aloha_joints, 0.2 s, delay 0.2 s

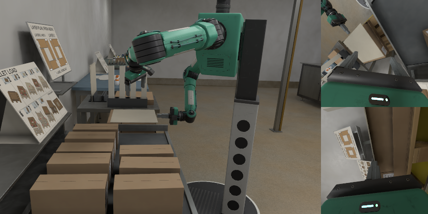R joints 40 29 -125 96 -72 -84 37, 404 -67 782, 90 43 1, 1 0 -100, 0. L joints 64 71 -81 132 75 -59 41, 440 228 1002, 18 -38 -91, 37 88 -30, 99. Torso joints 736. Base. Camera -124 1448 1267, 31 -91 -26, -94 -34 4
[1.126, 1.235, -1.414, 2.305, 1.314, -1.037, 0.709, 0.90, 0.706, 0.514, -2.184, 1.684, -1.260, -1.462, 0.643, 0.00, 0.736, 0.000, 0.000, 0.000]

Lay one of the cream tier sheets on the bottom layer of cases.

[1.126, 1.235, -1.414, 2.306, 1.314, -1.037, 0.709, 0.90, 0.719, 0.498, -2.163, 1.662, -1.241, -1.433, 0.650, 0.00, 0.736, 0.000, 0.000, -0.001]
